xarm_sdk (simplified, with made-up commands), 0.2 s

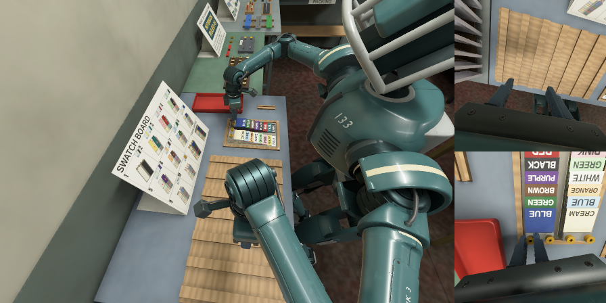R 421 -272 853, 0 0 -100, -22 98 0, 14. L 329 290 1031, -1 0 -100, -1 -100 0, 66. Base. Camera 331 442 1515, 12 -60 -79, -99 -12 -5
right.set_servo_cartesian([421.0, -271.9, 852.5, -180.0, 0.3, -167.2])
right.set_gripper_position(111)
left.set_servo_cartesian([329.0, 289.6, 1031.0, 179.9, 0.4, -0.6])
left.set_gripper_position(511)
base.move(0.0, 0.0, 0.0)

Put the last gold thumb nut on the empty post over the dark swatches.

right.set_servo_cartesian([420.9, -272.2, 852.6, -180.0, 0.3, -196.7])
right.set_gripper_position(0)
base.move(0.0, -0.2, 0.0)
